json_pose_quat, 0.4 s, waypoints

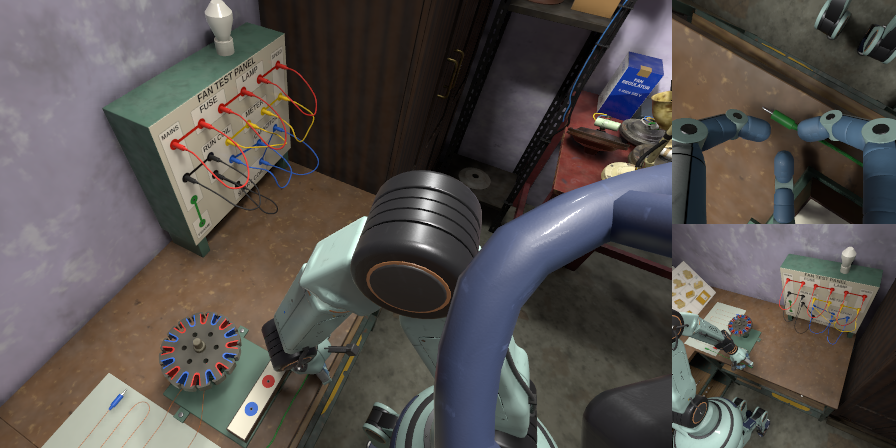R 282 -32 30, -3 -32 -95, 7 94 -32, 27, tips 0 -21 133, 19 11 133, -19 11 132. Base. Camera 141 236 852, 26 -58 -77, -88 -46 5
{"arm": {"position": [0.282, -0.032, 0.030], "rotation": [0.009, -0.039, -0.986, 0.163], "gripper": 0.027, "thumb": [0.000, -0.021, 0.133], "index": [0.019, 0.011, 0.133], "middle": [-0.019, 0.011, 0.132]}, "base": [0.000, 0.000, 0.000]}

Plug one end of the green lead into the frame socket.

{"arm": {"position": [0.281, -0.040, 0.003], "rotation": [0.005, -0.006, -0.992, 0.128]}}
